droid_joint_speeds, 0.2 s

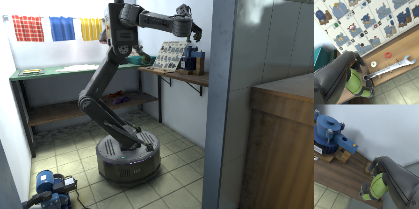R joints 66 50 -54 122 54 -90 52, 472 -183 1007, 0 0 -100, 99 13 0, 23, tips 17 21 106, 17 73 107, 6 44 74, -10 40 66, -21 39 60. L joints -48 64 32 105 67 -39 14, 350 502 805, 3 -14 -99, -98 -18 0, 28, tips 16 -17 107, 16 -76 107, 6 -43 74, -10 -41 66, -21 -39 60. Torso joints 413. Base. Camera -236 -1365 1027, 32 89 -32, 94 -35 -3

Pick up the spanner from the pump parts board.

[0.00, 0.00, 0.00, 0.00, 0.00, 0.00, 0.00, 0.75, 0.000, 0.000, 0.000, 0.000, 0.000, 0.000, 0.000, 0.000, 0.000, 0.000, 0.000, 0.000, 0.000, 0.000, 0.000, -0.05, -0.01, 0.15, 0.65, -0.74, -0.45, 0.56, 0.71, 0.000, 0.000, 0.000, 0.000, 0.000, 0.000, 0.000, 0.000, 0.000, 0.000, 0.000, 0.000, 0.000, 0.000, 0.000, 0.000, 0.000, 0.000, 0.00]
